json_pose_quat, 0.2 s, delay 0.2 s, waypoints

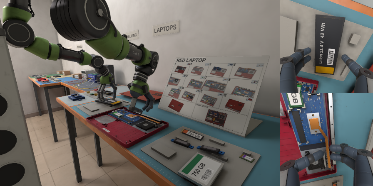R 353 -109 839, 15 1 -99, 99 1 15, 13, tips 0 -14 127, 12 16 129, -12 16 129. L 372 239 843, -2 -1 -100, 98 19 -2, 79, tips 0 49 146, 12 -47 147, -12 -48 147. Base. Camera -71 -600 1089, 62 75 -24, 76 -65 -5
{"right": {"position": [0.353, -0.109, 0.839], "rotation": [0.051, 0.703, 0.708, 0.056], "gripper": 0.013, "thumb": [0.000, -0.014, 0.127], "index": [0.012, 0.016, 0.129], "middle": [-0.012, 0.016, 0.129]}, "left": {"position": [0.372, 0.239, 0.843], "rotation": [0.005, -0.637, -0.771, 0.010], "gripper": 0.079, "thumb": [0.000, 0.049, 0.146], "index": [0.012, -0.047, 0.147], "middle": [-0.012, -0.048, 0.147]}, "base": [0.000, 0.000, 0.000]}

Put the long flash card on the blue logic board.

{"right": {"position": [0.367, -0.221, 0.838], "rotation": [0.043, 0.700, 0.712, 0.040], "gripper": 0.019, "thumb": [0.000, -0.018, 0.129], "index": [0.012, 0.018, 0.130], "middle": [-0.012, 0.018, 0.130]}, "left": {"position": [0.372, 0.240, 0.843], "gripper": 0.080, "index": [0.012, -0.048, 0.147]}, "base": [-0.001, 0.000, 0.000]}
